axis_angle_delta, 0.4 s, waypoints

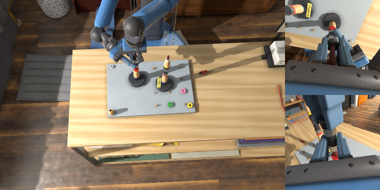R 531 -138 190, 64 75 -17, 76 -64 0, 23. L 532 -138 246, 1 0 -100, 3 -100 0, 25. Base. Camera 1129 -135 1290, -37 2 -93, 5 100 0

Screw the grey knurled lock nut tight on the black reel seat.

right position: 0.0 0.0 0.0; rotation: -0.57 0.82 -0.07 0.1; gripper: 0.0
left position: 0.0 0.0 0.0; rotation: 0.06 1.00 0.00 0.5; gripper: 4.0
base: 0.0 0.0 0.0
